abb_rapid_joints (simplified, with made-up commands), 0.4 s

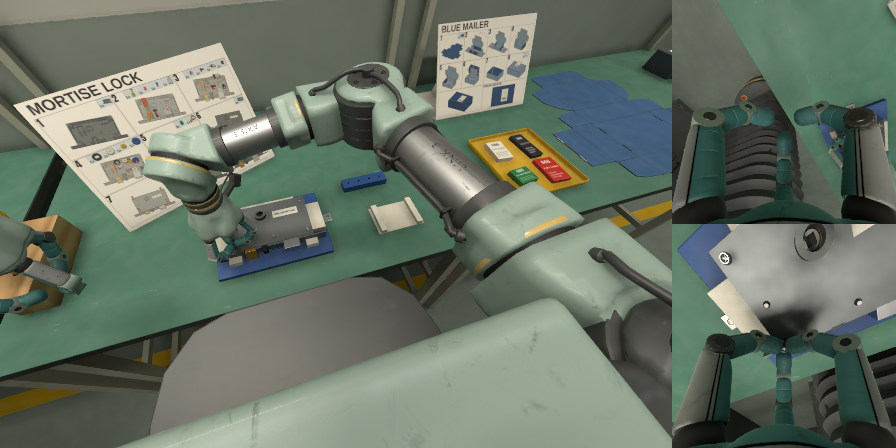R joints 90 -3 -100 89 -119 96 33, 428 111 46, 0 0 -100, -86 -50 0, 5, tips 0 -11 132, 9 6 132, -9 5 132. L joints 98 71 -83 131 -121 122 21, 347 328 170, 0 0 -100, 100 4 0, 25, tips 0 21 132, 18 -10 133, -18 -10 133. Torso joints 313. Base. Camera 94 -18 537, 54 -17 -82, -29 -96 0
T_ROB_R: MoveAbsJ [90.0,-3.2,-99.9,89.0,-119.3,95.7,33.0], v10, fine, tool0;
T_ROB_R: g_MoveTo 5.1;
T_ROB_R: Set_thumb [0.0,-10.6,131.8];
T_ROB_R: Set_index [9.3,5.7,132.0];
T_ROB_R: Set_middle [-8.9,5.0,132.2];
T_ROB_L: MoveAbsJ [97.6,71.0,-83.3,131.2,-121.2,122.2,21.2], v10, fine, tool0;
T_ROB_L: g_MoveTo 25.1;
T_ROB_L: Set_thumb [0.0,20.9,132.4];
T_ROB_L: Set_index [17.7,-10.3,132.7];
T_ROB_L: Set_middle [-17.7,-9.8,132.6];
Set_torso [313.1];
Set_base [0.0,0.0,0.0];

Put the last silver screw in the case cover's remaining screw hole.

T_ROB_R: MoveAbsJ [89.8,-3.2,-100.0,89.1,-119.4,95.6,33.2], v10, fine, tool0;
T_ROB_R: g_MoveTo 0.0;
T_ROB_R: Set_thumb [0.0,-8.3,130.1];
T_ROB_R: Set_index [6.7,3.3,130.0];
T_ROB_R: Set_middle [-6.4,3.3,130.7];
T_ROB_L: g_MoveTo 25.2;
T_ROB_L: Set_index [18.2,-9.8,132.7];
T_ROB_L: Set_middle [-17.2,-9.2,132.6];
